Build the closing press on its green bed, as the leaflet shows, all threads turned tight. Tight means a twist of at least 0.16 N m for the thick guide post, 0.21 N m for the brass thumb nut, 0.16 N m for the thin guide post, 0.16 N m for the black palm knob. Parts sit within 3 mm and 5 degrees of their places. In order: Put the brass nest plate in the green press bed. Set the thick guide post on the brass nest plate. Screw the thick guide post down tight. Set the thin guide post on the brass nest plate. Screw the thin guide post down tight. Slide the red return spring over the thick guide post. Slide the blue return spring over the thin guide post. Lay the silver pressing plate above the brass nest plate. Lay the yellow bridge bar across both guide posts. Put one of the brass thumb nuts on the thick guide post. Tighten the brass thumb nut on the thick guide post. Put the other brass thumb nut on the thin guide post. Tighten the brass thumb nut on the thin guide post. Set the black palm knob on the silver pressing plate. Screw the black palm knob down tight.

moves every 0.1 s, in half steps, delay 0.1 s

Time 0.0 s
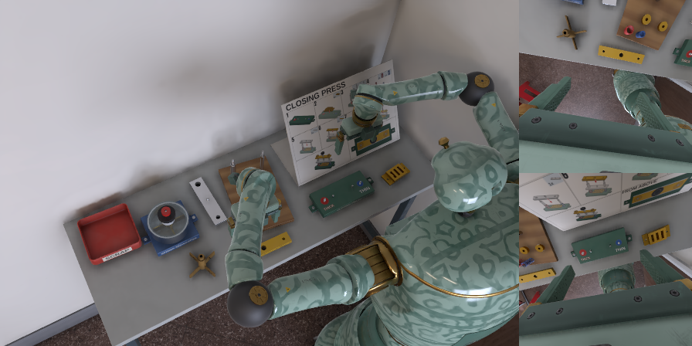C558 R584835483500600500590500543110e656775491 L508824410500600500590500543110e505763338

hold
B500501500
B500505500
B500511500
B499516500
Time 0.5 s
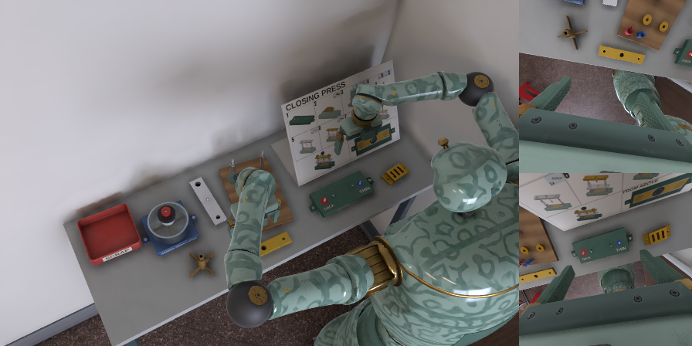C558 R583835483500600499590500543110e656775490 L507824410500600500590500543110e504763337

B499521499
B499526499
B499530499
R498500499 L498500499 B498534500
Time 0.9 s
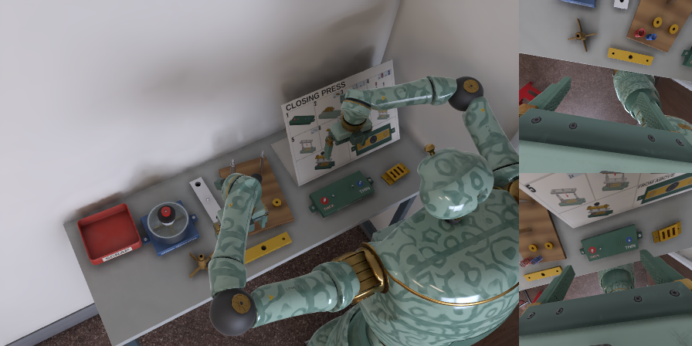C558 R573835478500600499590500543110e645775485 L496824404500600500590500543110e493763332

B498538500
B498542499
B499545499
B498547499
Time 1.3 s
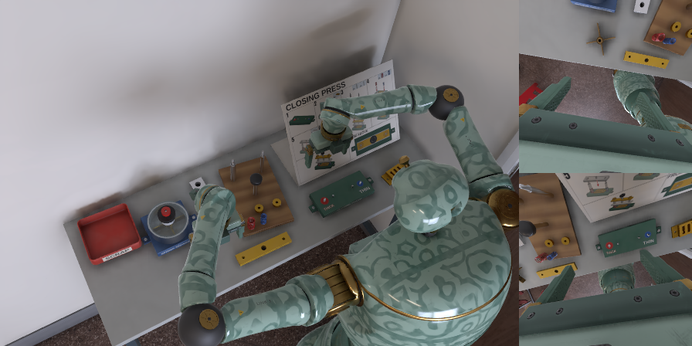C558 R557835469500600499590500543110e629775476 L480824396500600500590500543110e476763324

B498549499
B498551499
B498552499
B498553499
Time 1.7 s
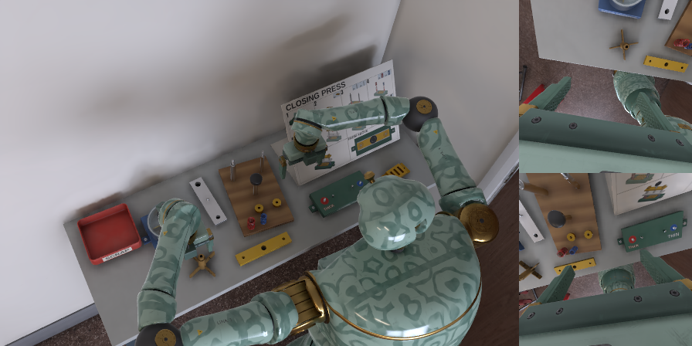C558 R537835459500600499590500543110e609775466 L460824386500600500590500543110e456763314

B498553499
B498552499
B498550499
B498549499
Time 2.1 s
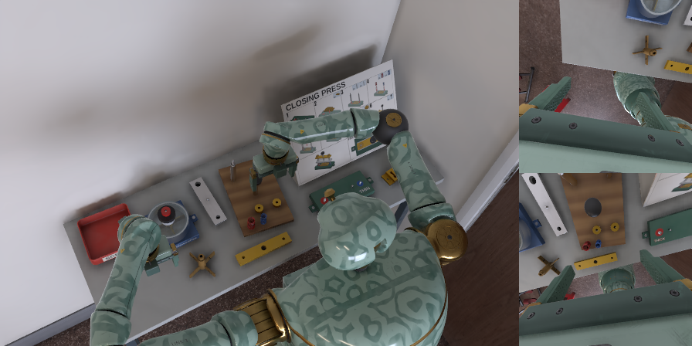C558 R519835450500600500591500542110e594775458 L442824377500600500591500542110e441763306

B498547499
B498545499
B498542499
B498538500
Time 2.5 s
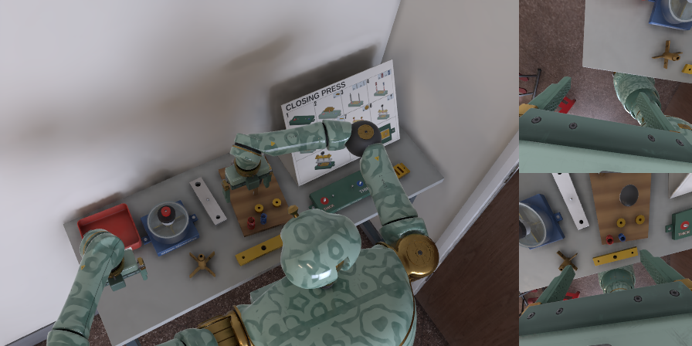C558 R501835441500600500591500542110e575775448 L423824368500600500591500542110e422763297

B499534500
B499530499
B499525499
B499520500
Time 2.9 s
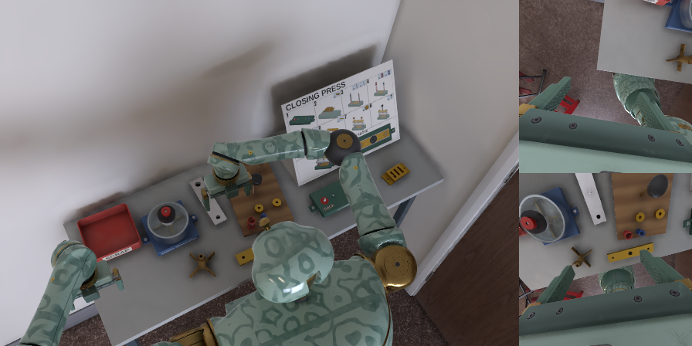C558 R488835434500600500591500542110e562775441 L410824362500600500591500542110e408763290

B499516500
B500511500
B500505500
hold
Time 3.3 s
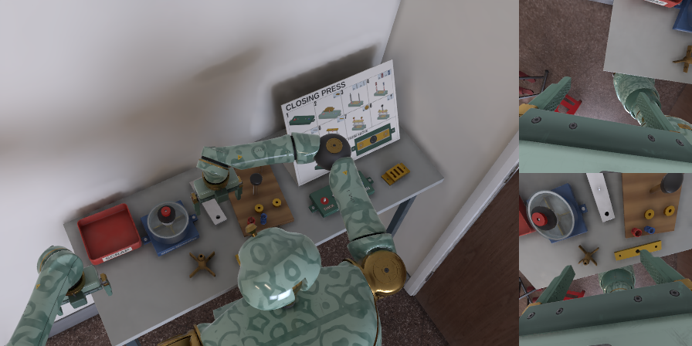C558 R482835431500600500591500542110e555775438 L405824359500600501591500542110e401763287

hold
hold
hold
hold
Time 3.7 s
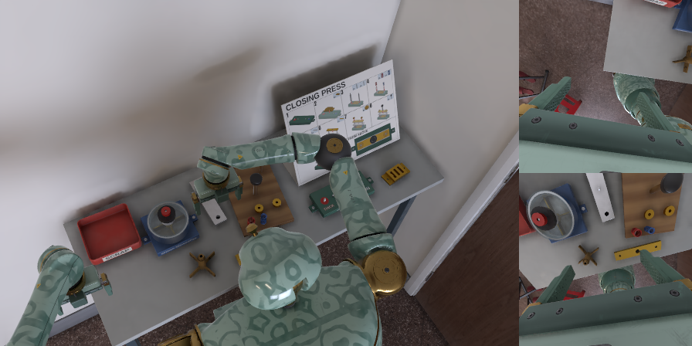C558 R483835431500600500591500542110e555775438 L405824359500600500591500542110e401763287

hold
hold
R500506500 L500506500e513474505
R500522500e497500501 L500522500e534444513
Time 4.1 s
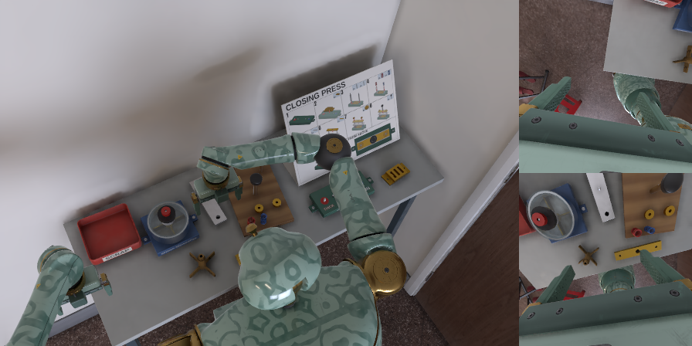C558 R483836431500600500591500542110e555776438 L405825359500600500591500542110e402761287

R502538501e496504503 L500536500e542448520
R502540501e497514505 L500538500500500500500e539468521
R500534500e496518507 L500532500e535484516
R501518498e498506504 L501520498e530486511
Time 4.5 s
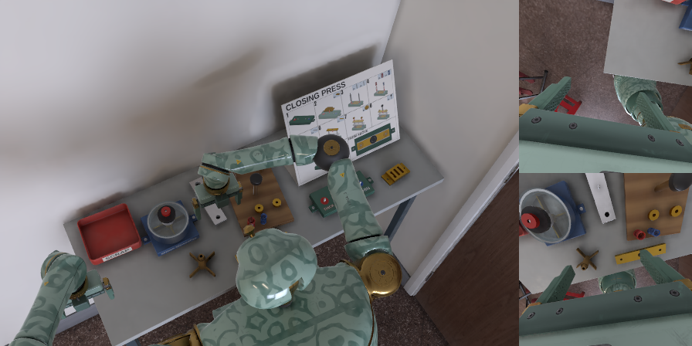C558 R483845432500600499591500542110e554778439 L405833359500600500591500542110e410753292

Re498494499 L502504496502500501500e521484507
hold
hold
hold
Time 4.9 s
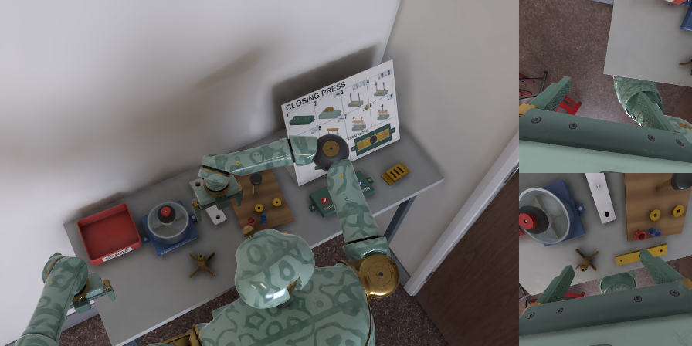C558 R483845431500600500591500542110e554777439 L405833359500600501591500542110e413751292

hold
R528506511500506500460
R561512521500512500460
R589520533500516500471
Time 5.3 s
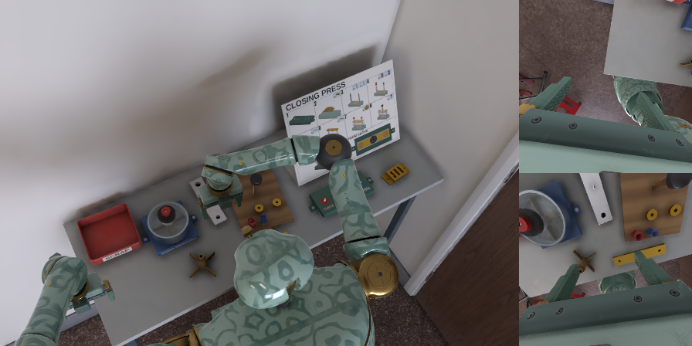C558 R487846433500600500592500539077e556778439 L405834359500600501591500542110e413751292

R606524543500522500500
R612526546500526500500
R613526544500528500500
R613526544498530499500
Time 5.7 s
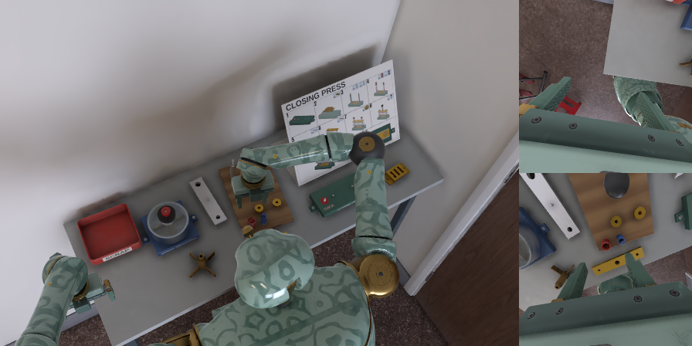C558 R510851443500600500597500523063e578780443 L405834359500600501591500542110e413751292

R613526544498530499500
R613526544500532500500
R612524546501534498500
R613524547501536498500
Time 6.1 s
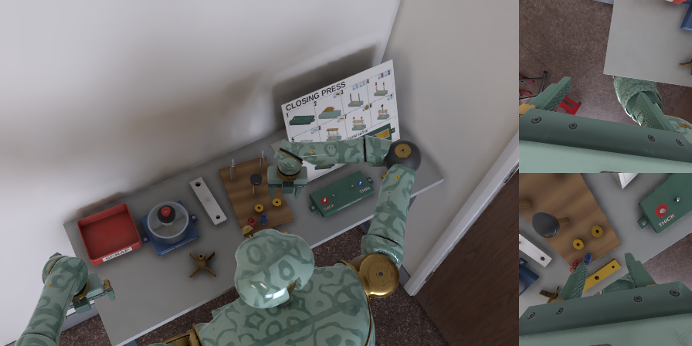C558 R537858454499600500600501496063e607786439 L405834359500600501591500542110e413751292

R613526547501536498500
R613526544501536498500
R613526544498536499500
R613526547498536499500
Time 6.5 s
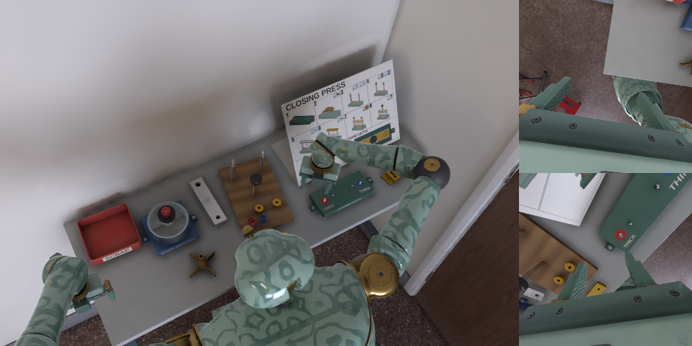C558 R562864465499600499595501469063e624792430 L405834359500600501591500542110e413751292

R612526546501534498500
R612526546501534498500
R613526547501534498500
R613526547501532498500
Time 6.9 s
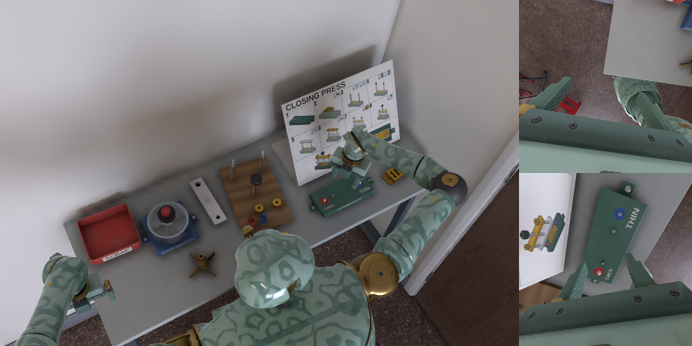C558 R583869474499600499585500448063e632796424 L405834359500600501591500542110e413751292

R613526547501532498500
R612524548501530498500
R611524547503528499500e499504502
R609524546503524499500e491500509
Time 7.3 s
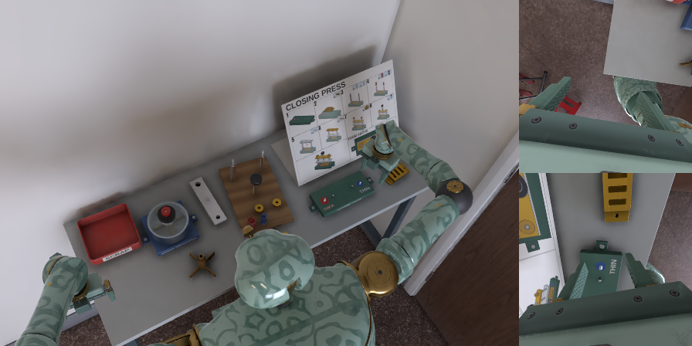C558 R611876485499600499569500427063e635799420 L405834359500600501591500542110e413751292

R604520544501520498500
R582516534501516498500
R552510525503510499500
R527504514
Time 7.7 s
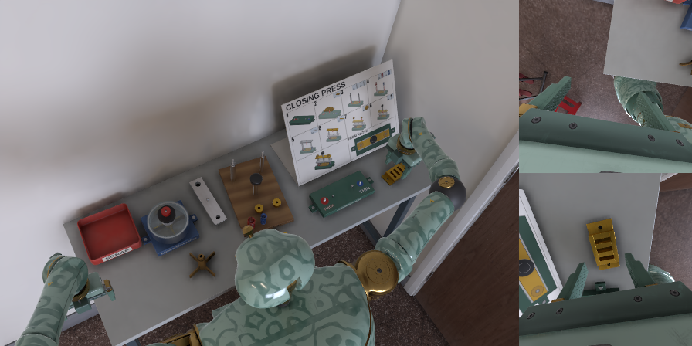C558 R628880492499600499559500420063e632801423 L405834359500600501591500542110e413751292

hold
R499498502501500498500
hold
hold
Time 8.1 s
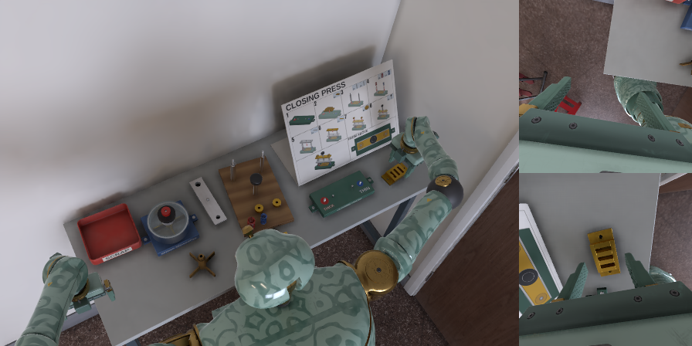C558 R630880493500600500559500419063e631801424 L405834359500600501591500542110e413751292

R498524499500500500494
R496546498501498498500
R498542499
R500526500
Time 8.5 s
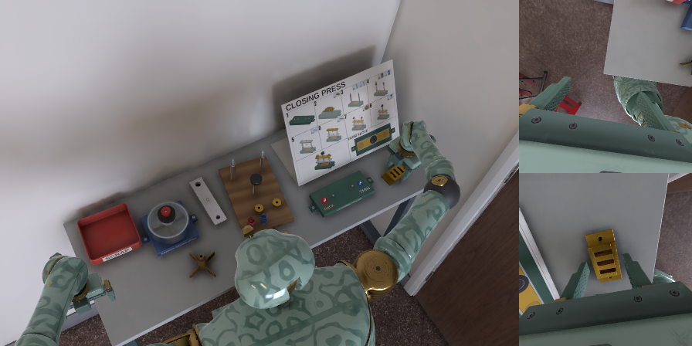C558 R629887493500600500559500420057e630804426 L405834359500600500591500542110e413751292

R501512498
hold
R500500500
hold
R498500499500500500460
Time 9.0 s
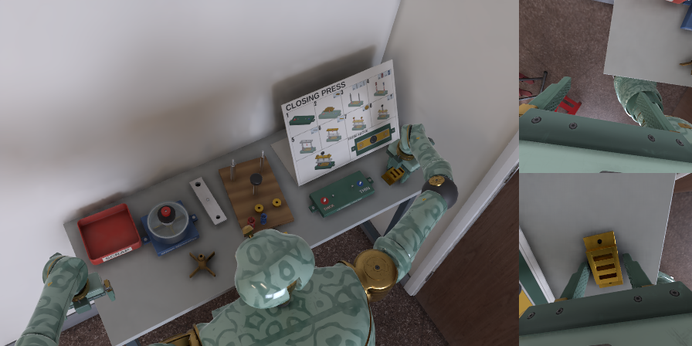C558 R630889493500600500559500420057e629805426 L405834359500600501591500542110e413751292

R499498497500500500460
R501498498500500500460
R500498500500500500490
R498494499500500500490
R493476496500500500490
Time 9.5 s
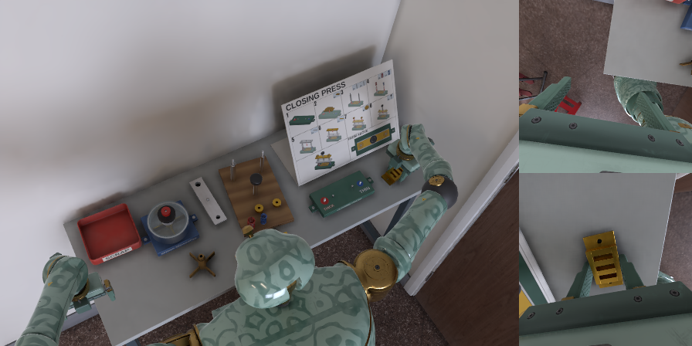C558 R629889493500600500559500420044e629805426 L405834359500600500591500542110e413751292

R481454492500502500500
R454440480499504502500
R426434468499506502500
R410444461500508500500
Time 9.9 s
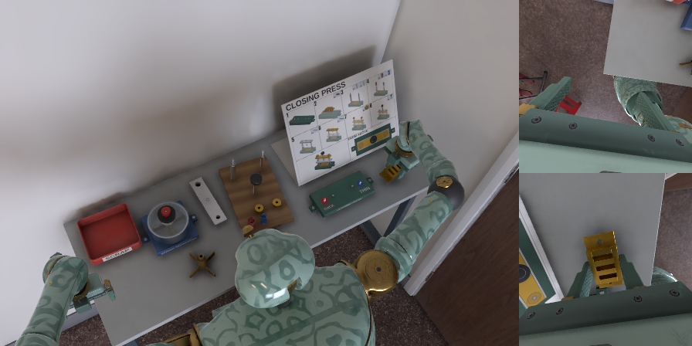C558 R624881491500600500558500419044e633801423 L405834359500600500591500542110e413751292

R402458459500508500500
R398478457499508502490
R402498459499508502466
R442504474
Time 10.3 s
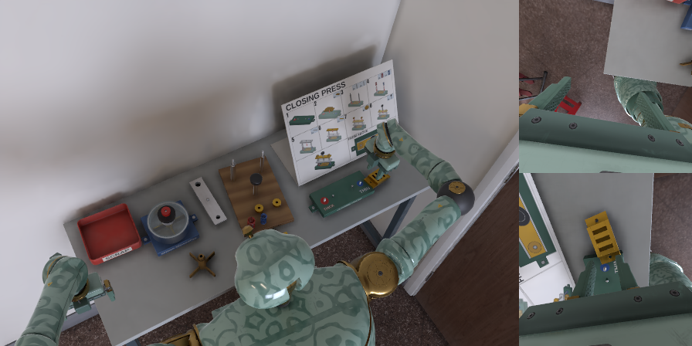C558 R604872482501600501553501415024e636799419 L405834359500600500591500542110e413751292

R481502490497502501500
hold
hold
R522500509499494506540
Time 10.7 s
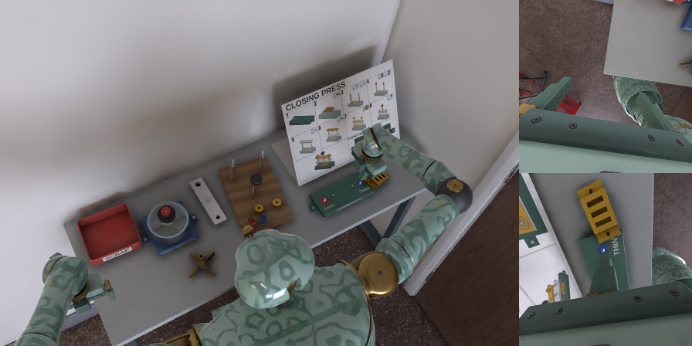C558 R596872479501600500551500414000e635798420 L405834359500600500591500542110e413751292

R547500523495488513540
R567502531491482522540
R577502534488478527522
R564500529492482523500
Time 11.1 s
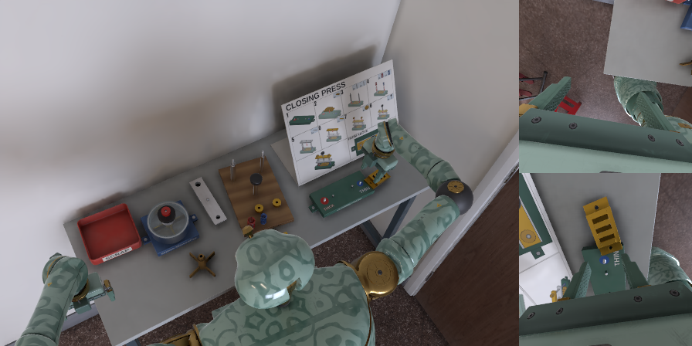C558 R607873484488599494560502420063e634800421 L405834359500600501591500542110e413751292

R542498520497488514500
R522498509
hold
hold
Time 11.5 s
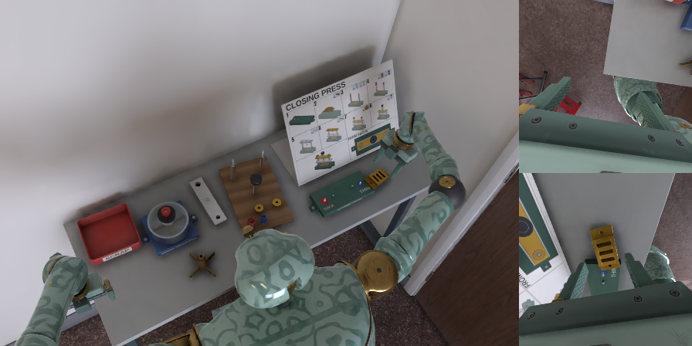C558 R615873488479597489565506424062e632800424 L405834359500600501591500542110e413751292

hold
R495522497498500499496
R490544493
R490552493499500497500
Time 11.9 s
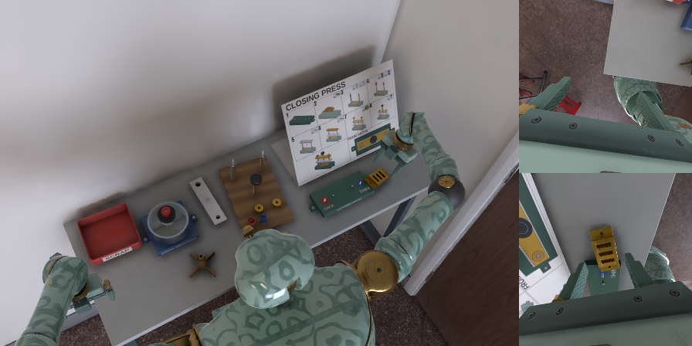C558 R615875488480597489565505424058e631801424 L405834359500600501591500542110e413751292

R491548495
R493534496
R495520497
R499508497
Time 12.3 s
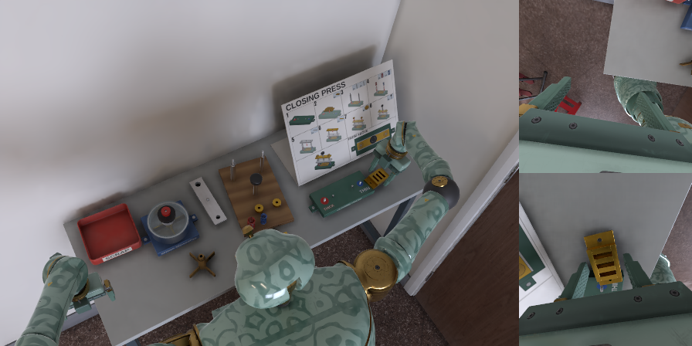C558 R613885486481597488565504424058e630805426 L405834359500600500591500542110e413751292

R501502498
hold
hold
R500498500500500500460
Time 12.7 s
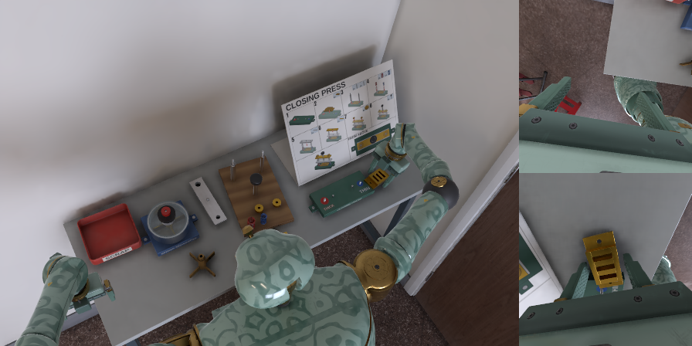C558 R612886486481597488565504424058e630805426 L405834359500600501591500542110e413751292

R500498500500500500460
R501500498500500500460
R501498498500500500490
R501496498500500500490
R496478498500500500490
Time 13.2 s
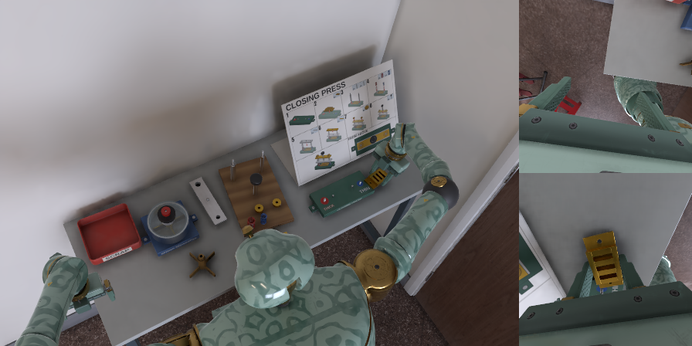C558 R612886486481597488565504424044e630805426 L405834359500600500591500542110e413751292

R491456495
R465442484502504496500
R440440473504508493500
R421460465507516486500
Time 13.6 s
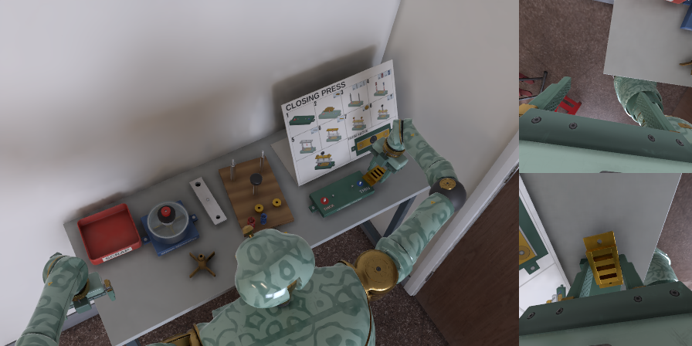C558 R607877484483598490564503423044e633802423 L405834359500600500591500542110e413751292

R412486460509522478500e505486496
R414498461508522477500
R419500464505518482500
R438502472503512490500
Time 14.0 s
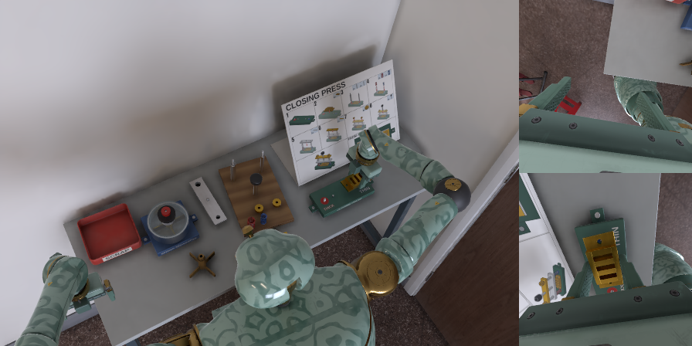C558 R589874476498600498552500414044e634799421 L405834359500600500591500542110e413751292

R458500480501504498500
R479498489
hold
hold
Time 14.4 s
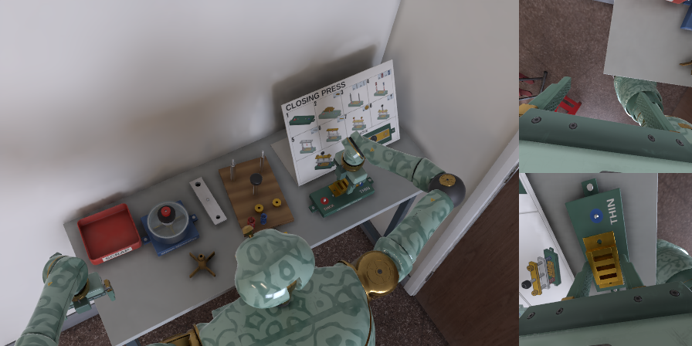C558 R582875472501600499549499413044e631798424 L405834359500600500591500542110e413751292

hold
R503504499
R503510499501502498500
R501518498
R501522498
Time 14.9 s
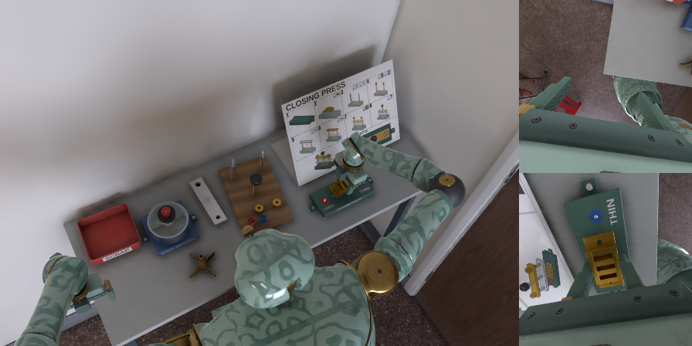C558 R582876472501600500548499413044e631799424 L405834359500600500591500542110e413751292

R501518498
R500510500
R500506500
R500506500
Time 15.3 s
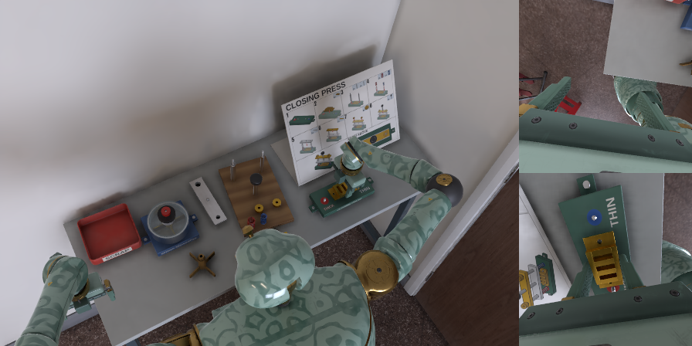C558 R582881472501600500548499412044e630800425 L405834359500600500591500542110e413751292

R501506498
R501510498
R500510500
R500506500
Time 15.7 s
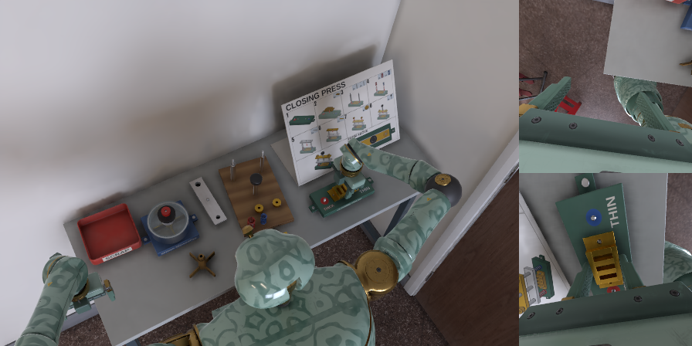C558 R582883472501600500548499412044e630801425 L405834359500600500591500542110e413751292

hold
R501500498
hold
hold
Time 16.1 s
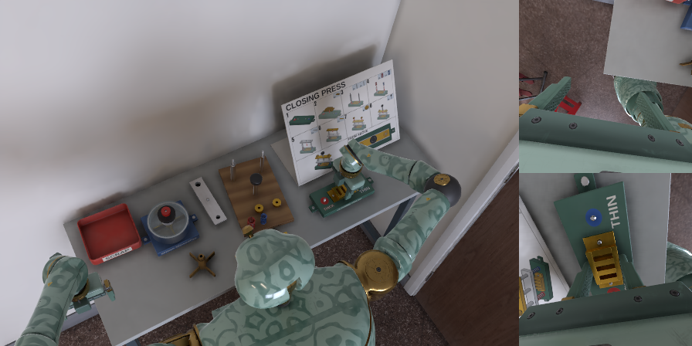C558 R582884472501600500548499412044e630801426 L405834359500600501591500542110e413751292

R501502498500500500516
hold
hold
R500498500
R497482501
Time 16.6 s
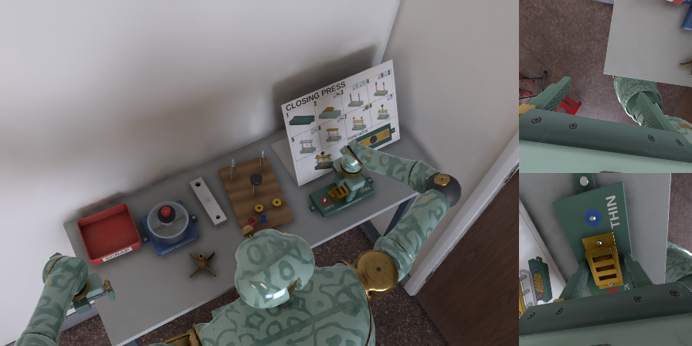C558 R582884472501600500548499412060e630801426 L405834359500600500591500542110e413751292

R493454501
R474432502
R445418505e476464519
R419420507500498500500
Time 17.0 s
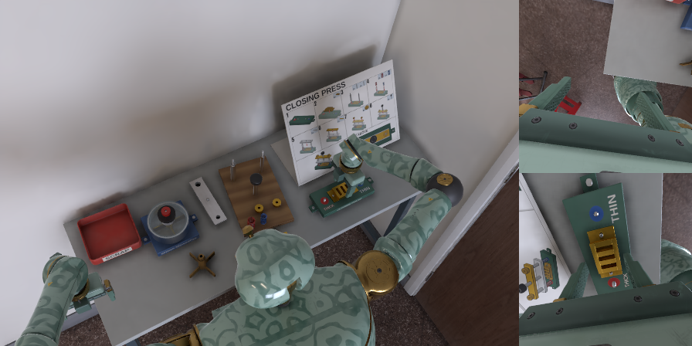C558 R578873473501600500548500412060e628796427 L405834359500600501591500542110e413751292

R402432509
R395444510
R392452511499498502500
R390458512
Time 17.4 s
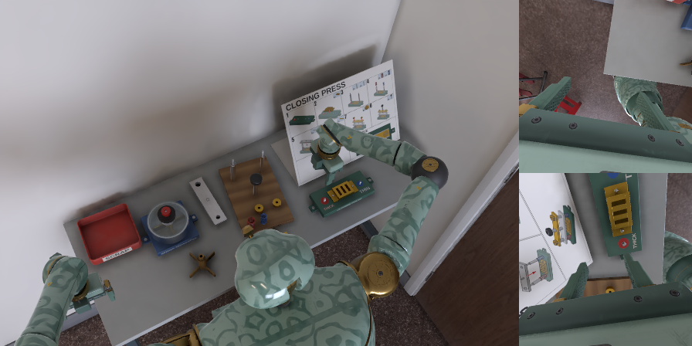C558 R559860474501600500549500413060e617791434 L405834359500600500591500542110e413751292

R387462513500498500500
R386468514
R385474516502498501500
R384482518
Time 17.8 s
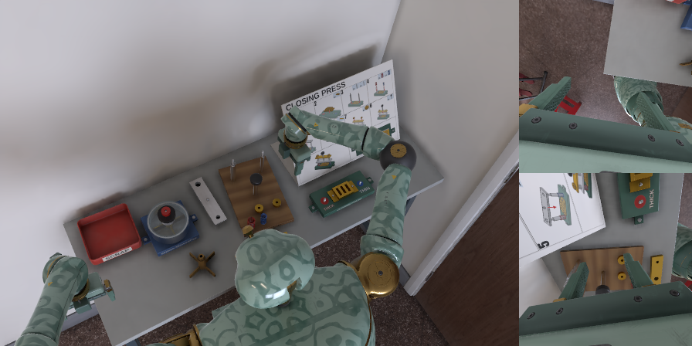C558 R531851477501600499550499414060e590786443 L405834359500600500591500542110e413751292

R383488520
R385496521501498503500
R389502522
R406504520
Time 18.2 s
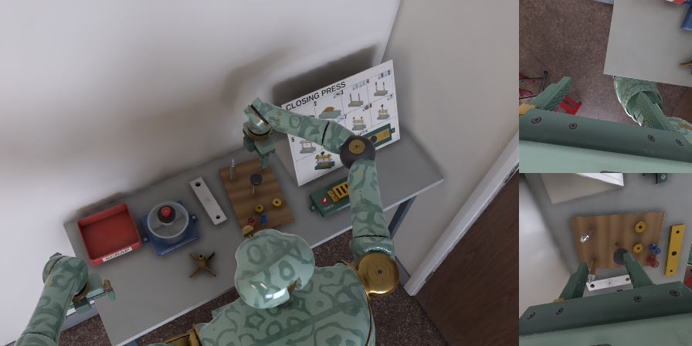C558 R505850481500600499551499414060e563788443 L405834359500600500591500542110e413751292

R432502514
R461500509
R486500506
hold
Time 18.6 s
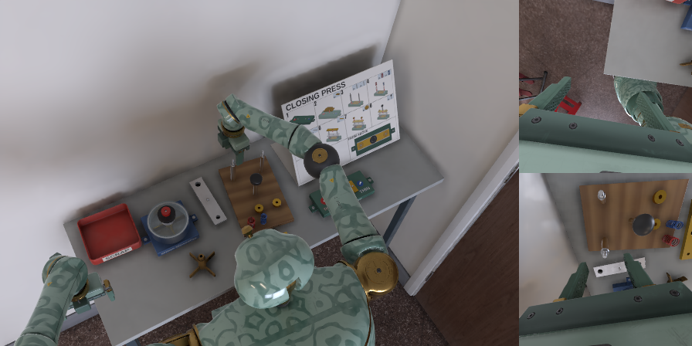C558 R491850483500600499551499414060e549790440 L405834359500600500591500542110e413751292

R504500502502498501500
hold
hold
R502520496500500500471
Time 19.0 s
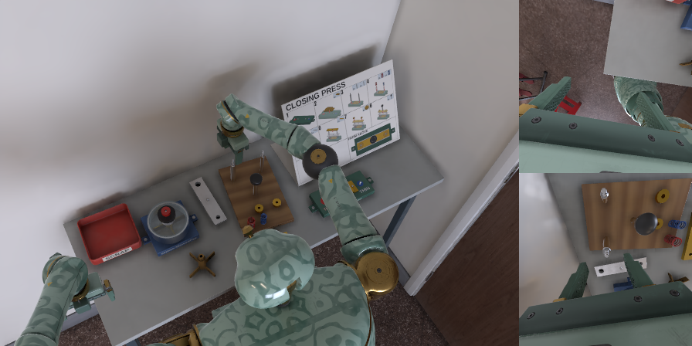C558 R492851483500600500552500415060e550790440 L405834359500600500591500542110e413751292

R505542496
R504560497
R503568499
R500564500
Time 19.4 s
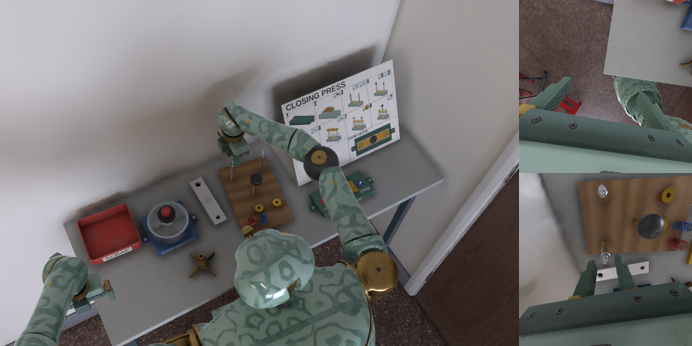C558 R492859483500600499552500415031e551795441 L405834359500600501591500542110e413751292

R500552500503502499500
R500536500
R501522498
hold
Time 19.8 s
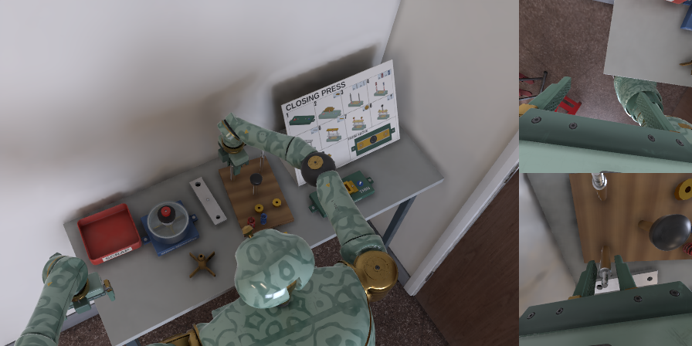C558 R492871483500600500551500414031e550802441 L405834359500600501591500542110e413751292

hold
R500498500
hold
R501500498500498500469
hold
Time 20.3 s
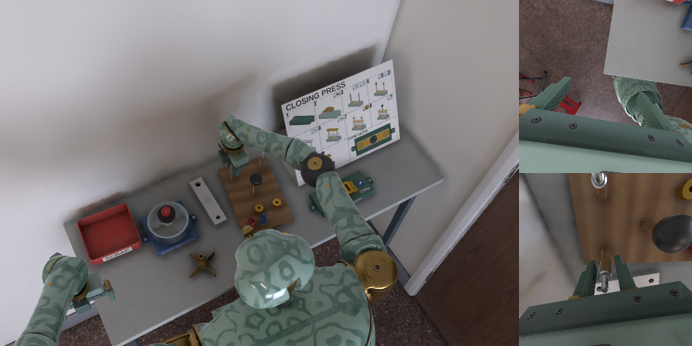C558 R492872483500600500551500414031e550802441 L405834359500600501591500542110e413751292

hold
R500498500
R500496500
R500478500
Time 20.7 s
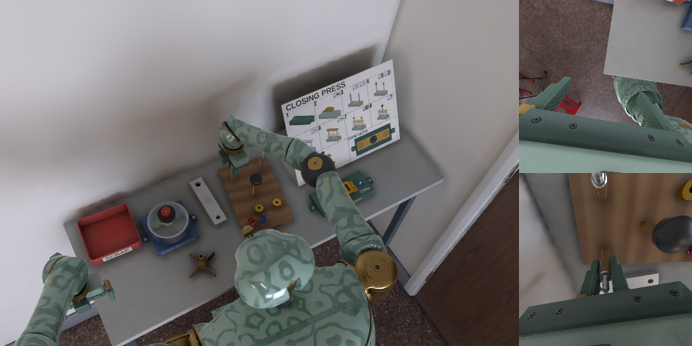C558 R492872483500600500552500415017e550802441 L405834359500600500591500542110e413751292

R507458499500498500500
R538444497500484500500
R573442495500466500500
R599448493497448501500
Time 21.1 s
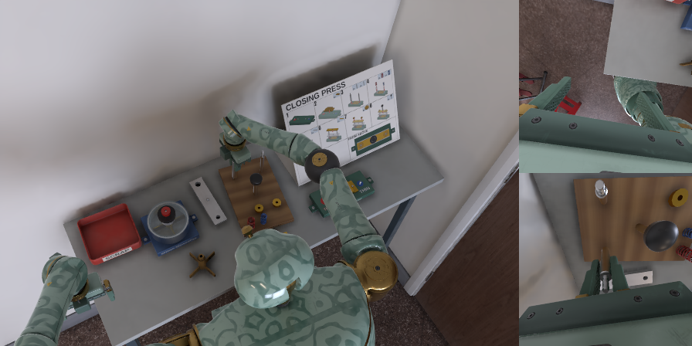C558 R497863483500600501559501420017e561794444 L405834359500600501591500542110e413751292

R611456491498432499500
R617468485498424499500
R619480477498420499500
R618492470498418499500
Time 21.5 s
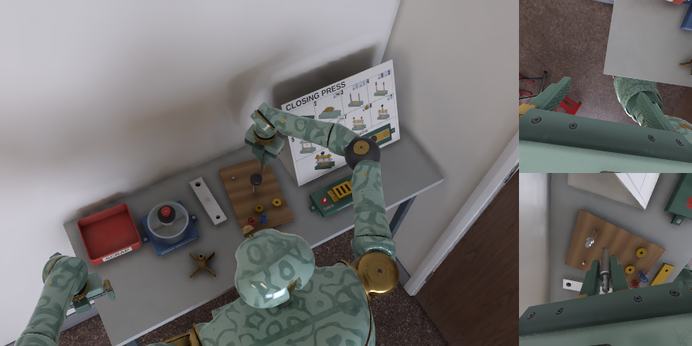C558 R518855481499600501588501453017e581788445 L405834359500600501591500542110e413751292

R617502462498418499500
R614514456498424499500
R609522452500434500500
R606526450498452499500
